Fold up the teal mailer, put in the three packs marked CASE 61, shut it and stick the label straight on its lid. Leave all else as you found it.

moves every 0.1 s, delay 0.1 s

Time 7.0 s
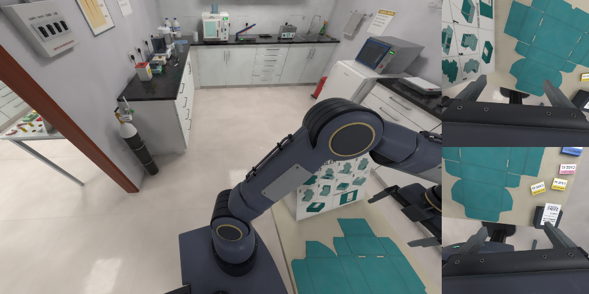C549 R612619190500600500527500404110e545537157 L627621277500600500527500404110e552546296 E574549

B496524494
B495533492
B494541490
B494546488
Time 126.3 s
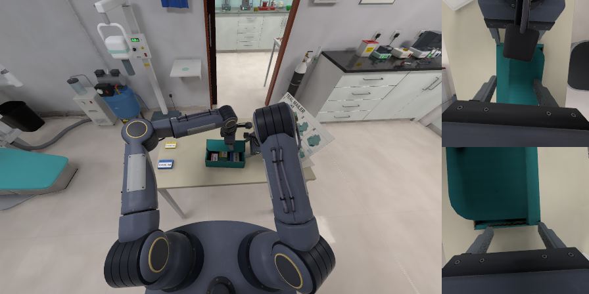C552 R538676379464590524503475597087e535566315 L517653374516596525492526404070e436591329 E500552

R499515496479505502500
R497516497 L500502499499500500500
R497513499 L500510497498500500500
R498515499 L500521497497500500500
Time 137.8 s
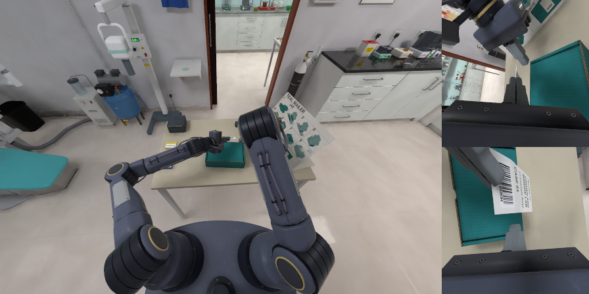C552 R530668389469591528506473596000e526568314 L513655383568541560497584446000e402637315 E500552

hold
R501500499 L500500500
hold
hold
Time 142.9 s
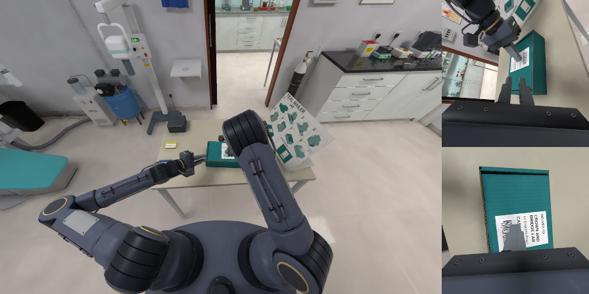C552 R510678374469591528505472596000e516565307 L481658353568541561498584446013e373631278 E500552

R501509499
hold
hold
hold
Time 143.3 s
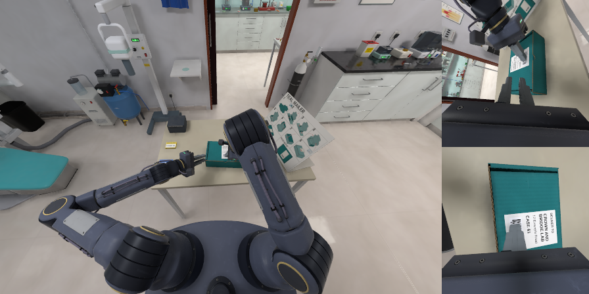C552 R510680372469591528505472596000e517566308 L481658353568541561498584446013e373631279 E500552

hold
L502499499
hold
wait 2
R513482496500500501540 L501500499500500501537
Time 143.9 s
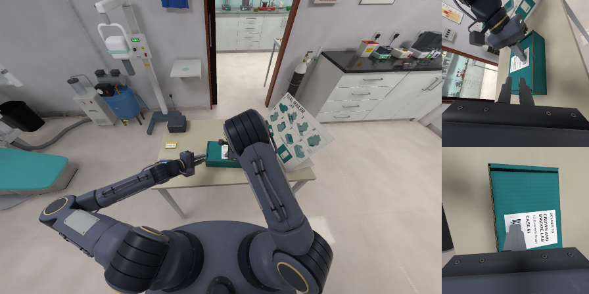C552 R510680372469591528505472596000e517566308 L481658353568541561498584446013e374631279 E500552

R527464492500500501540
R541462489500500500540 L502498498500500500500
R552471487500500500540
R557477486500500500540
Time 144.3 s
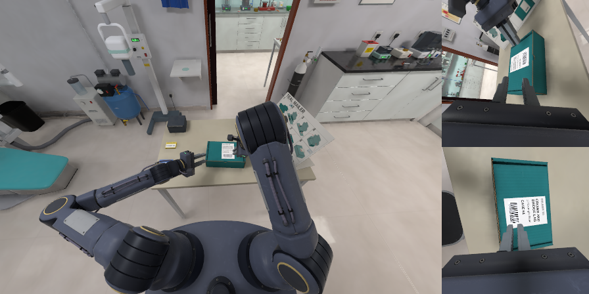C552 R523668368468591528505472596015e523557303 L481658353568542561498584446033e374631279 E500552

R555479487500500500528
R533487492
R512495496 L500500499
hold
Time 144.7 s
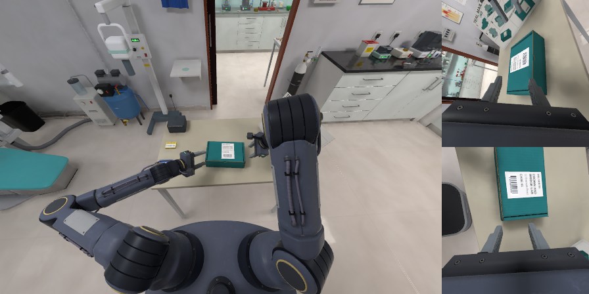C552 R541661364468590528505472596050e534550300 L481658353568542561498584445050e373631279 E500552

hold
hold
hold
hold
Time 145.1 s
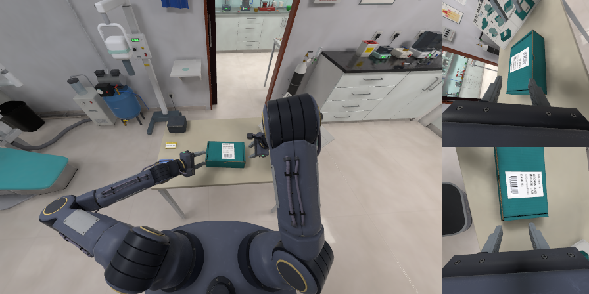C552 R541661364468591528505472596050e535550300 L481658353567542561498584445050e373631279 E500552

hold
hold
hold
hold
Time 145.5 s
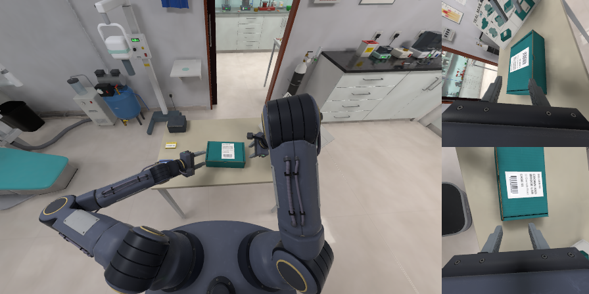C552 R541661364468591528505472596050e535550300 L481658353568542561498584445050e373631279 E500552

hold
hold
hold
hold
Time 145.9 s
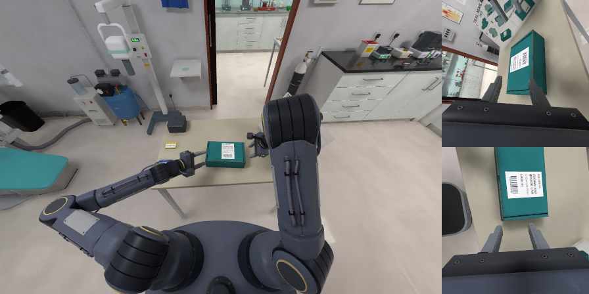C552 R541661364468591528505472596050e535550300 L481658353568542561498584445050e373631279 E500552

done
